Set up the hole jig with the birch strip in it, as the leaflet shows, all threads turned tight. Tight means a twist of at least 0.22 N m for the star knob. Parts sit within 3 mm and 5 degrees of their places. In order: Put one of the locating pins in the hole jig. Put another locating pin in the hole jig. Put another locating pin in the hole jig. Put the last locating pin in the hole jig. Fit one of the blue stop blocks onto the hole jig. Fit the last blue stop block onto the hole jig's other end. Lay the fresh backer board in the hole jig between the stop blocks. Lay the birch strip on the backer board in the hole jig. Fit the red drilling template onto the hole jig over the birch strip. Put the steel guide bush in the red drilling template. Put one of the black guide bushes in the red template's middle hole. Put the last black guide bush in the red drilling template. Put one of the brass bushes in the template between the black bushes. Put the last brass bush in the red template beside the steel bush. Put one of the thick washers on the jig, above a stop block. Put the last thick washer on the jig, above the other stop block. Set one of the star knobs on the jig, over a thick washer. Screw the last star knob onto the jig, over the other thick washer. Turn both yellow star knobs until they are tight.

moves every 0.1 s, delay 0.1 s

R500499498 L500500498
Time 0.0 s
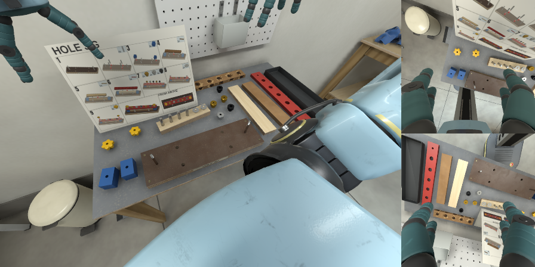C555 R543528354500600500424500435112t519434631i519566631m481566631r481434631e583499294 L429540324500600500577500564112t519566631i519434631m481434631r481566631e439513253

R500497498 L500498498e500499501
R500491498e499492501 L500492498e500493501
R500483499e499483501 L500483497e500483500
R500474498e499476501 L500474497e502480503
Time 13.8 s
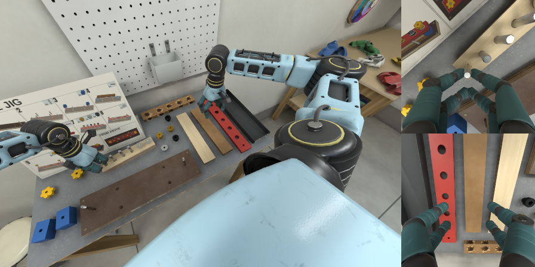C555 R515614360500600500414500449063t519460631i519540631m481540631r481461631e585556328 L404630301500600500598500483005t519510631i519488632m481495630r481505630e396539233

L502467497
L504459493
L512462483
L520472473e496476479
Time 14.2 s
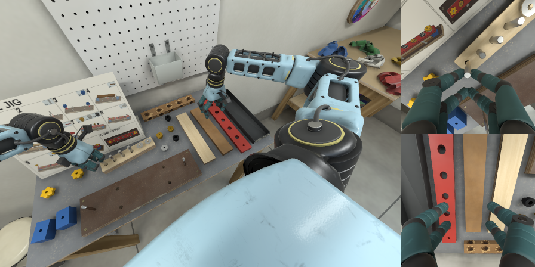C555 R515615360500600500414500449063t519460631i519540631m481540631r481461631e585556328 L405623301500600501598500483005t519510631i519488632m481495630r481505630e396535231

L529488461e495479476
L535502454e493488476
L537511451e490500476
L535515454
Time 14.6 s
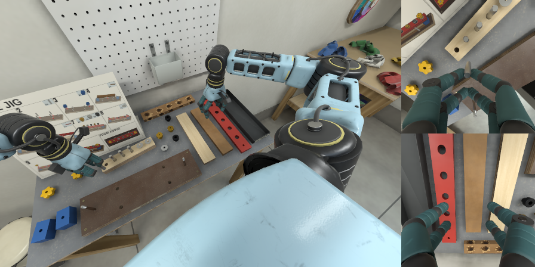C555 R515615360500600500414500449063t519460631i519540631m481540631r481461631e585556328 L412617291500600501598500483005t519510630i519488632m481495630r481505630e394529224

L528516463
L520515474
L511511484
hold
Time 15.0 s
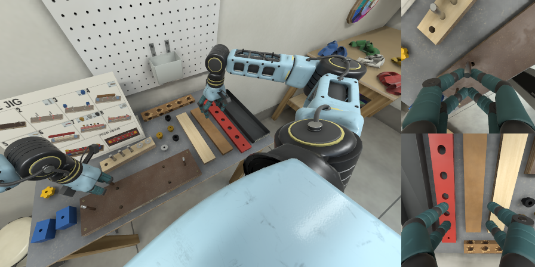C555 R515614360500600500414500449063t519460631i519540631m481540631r481461631e585556328 L422621280500600501598500483005t519510630i519488632m481495630r481505630e392529219

L502502496
hold
hold
hold
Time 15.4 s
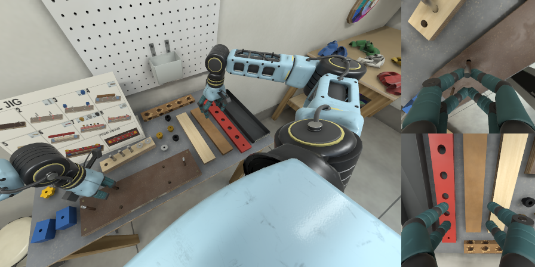C555 R515614360500600500414500449063t519460631i519540631m481540631r481461631e585556328 L423623278500600500598500483005t519510630i519488632m481495630r481505630e391530218

hold
L500502499
L500504499
L500505499
L500505499e497509500
L500505499e496511499
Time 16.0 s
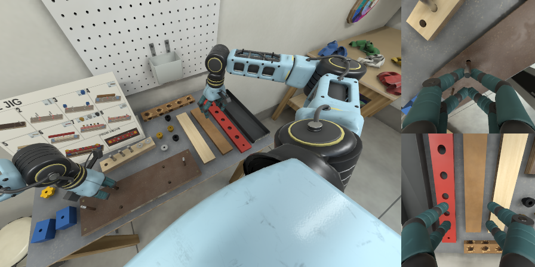C555 R515614360500600500414500449063t519460631i519540631m481540631r481461631e585556328 L423624278500600500598500483005t519510630i519488632m481495630r481505630e391530219

L500505499e496512499
L500505498t500484493i500529483e497509499
L500504499
L500504499
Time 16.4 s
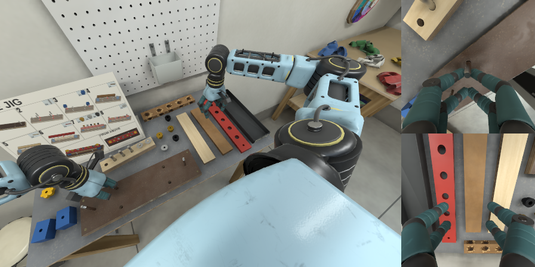C555 R515614360500600500414500449063t519460631i519540631m481540631r481461631e585556328 L423626278500600500598500483005t519510631i519488632m481495630r481505630e390534219

L500505499
L500506499
L500506499
L500506499
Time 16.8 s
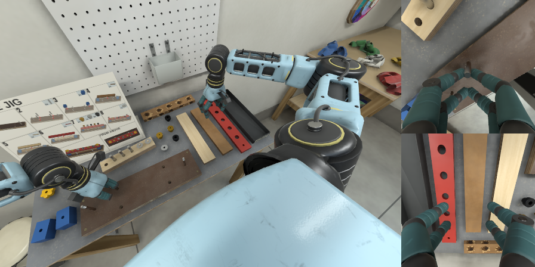C555 R515614360500600500414500449063t519460631i519540631m481540631r481461631e585556328 L423627278500600500598500483005t519510631i519489632m481495630r481505630e390535219

L500506498
hold
hold
hold
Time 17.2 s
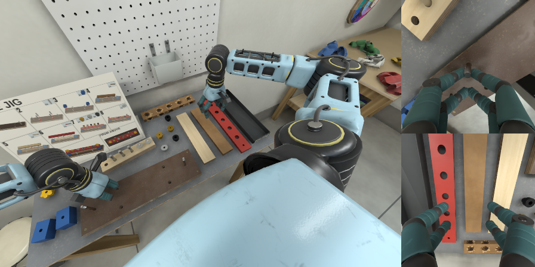C555 R515614360500600500414500449063t519460631i519540631m481540631r481461631e585556328 L423629278500600500598500483005t519510631i519489632m481495630r481505630e390536220

L500500499
hold
hold
Lt500492497i500516493m500511494r500489494
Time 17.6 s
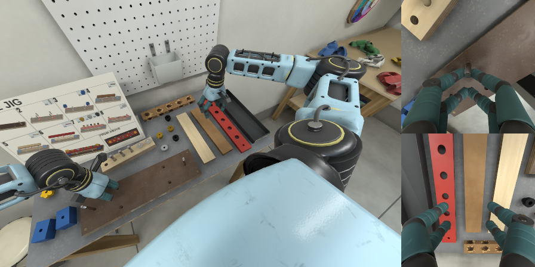C555 R515614360500600500414500449063t519460631i519540631m481540631r481461631e585556328 L423629278500600500598500483005t519510631i519489632m481495630r481505630e390536220

L500499499t500499500i500499500m500501500r500501500
L500498499t500502500i500498500m500498500r500502500
Lt500504500i500496500m500496500r500504500
L500497499t500510499i500492499m500488500r500511500
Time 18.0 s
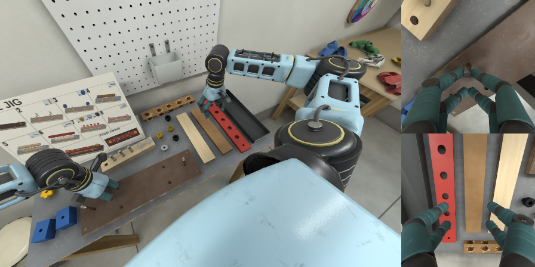C555 R515614360500600500414500449063t519460631i519540631m481540631r481461631e585556328 L423629278500600500598500483009t519511631i519486632m481493631r481507631e390536220

L500496499t500510499r500511500
L499491501t500505500i500496499m500491500
L497484505r500505500
L493479517
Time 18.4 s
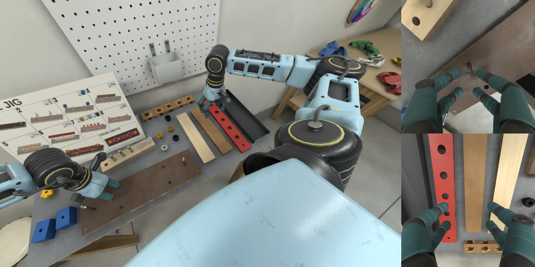C555 R515614360500600500414500449063t519460631i519540631m481540631r481461631e585556328 L423628278500600500598500483025t519521631i519479631m481483631r481517631e390536219

L488478531m500498500
L482483545
L479489553
L479496555
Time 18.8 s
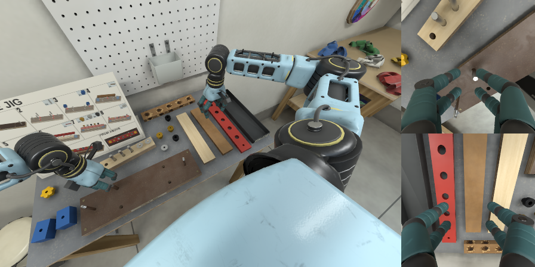C555 R515614360500600500414500449063t519460631i519540631m481540631r481461631e584556328 L420622286500600500598500483024t519520631i519480631m481480631r481520631e391535223

L480501551
L484506540
L489509529
L494508516
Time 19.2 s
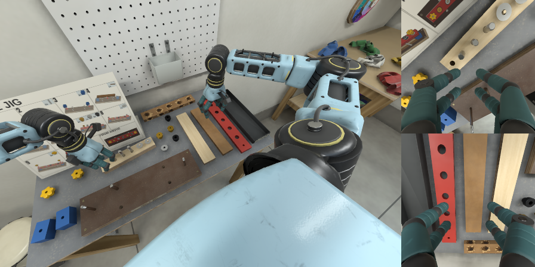C555 R515614360500600500414500449063t519460631i519540631m481540631r481461631e585556328 L414622302501600499598499483024t519520631i519480631m481480631r481520631e396539233

L497505507
hold
hold
hold
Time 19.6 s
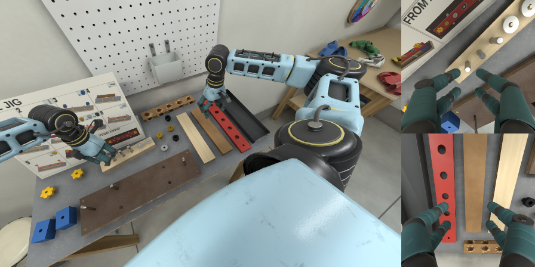C555 R515614360500600500414500449063t519460631i519540631m481540631r481461631e585556328 L412624307501600500598499483024t519520631i519480631m481480631r481520631e398541236

L500506499
L500513499
L500518499e503508506
L499518499e503508506
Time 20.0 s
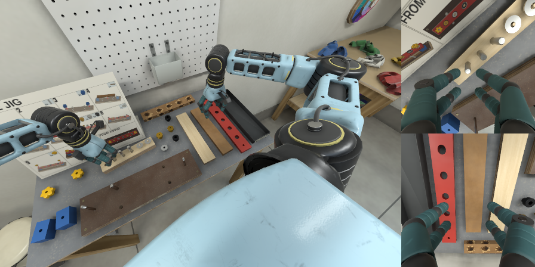C555 R515614360500600500414500449063t519460631i519540631m481540631r481461631e585556328 L412626307500600500598500483024t519520631i519480631m481480631r481520631e398542236

L499513498
L500507498
hold
hold
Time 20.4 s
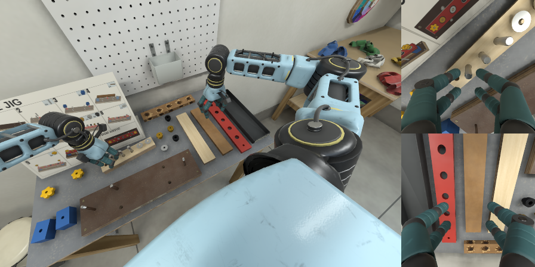C555 R515615360500600500414500449063t519460631i519540631m481540631r481461631e585556328 L412630307500600500598500483024t519520631i519480631m481480631r481520631e398544237

hold
Lt500495500i500505500m500504500r500496500
hold
Lt500495500
Lt500495500i500505500m500504500r500496500
